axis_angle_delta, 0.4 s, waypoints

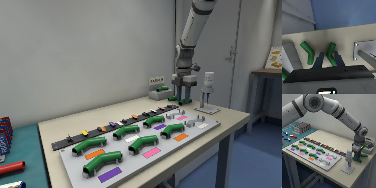R 686 -218 17, 0 0 -100, -98 -21 0, 36. Camera 113 238 235, 89 -37 -25, -39 -92 -4

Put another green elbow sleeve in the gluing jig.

position: -0.1 0.0 -0.2; rotation: -0.41 -0.90 -0.16 0.1; gripper: 2.1
